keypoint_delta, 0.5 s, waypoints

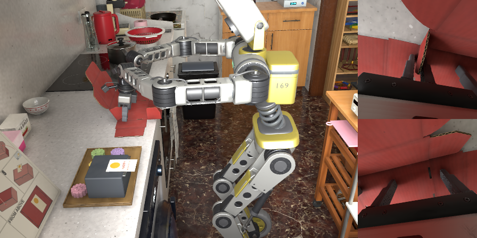R -260 667 1444, -22 98 0, -1 0 100, 100. L -261 666 1285, -16 99 0, -1 0 100, 14. Base. Camera 684, -2 47 88, 100 5 0

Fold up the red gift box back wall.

R497520500499503502505497511 L470467501508502504508501495
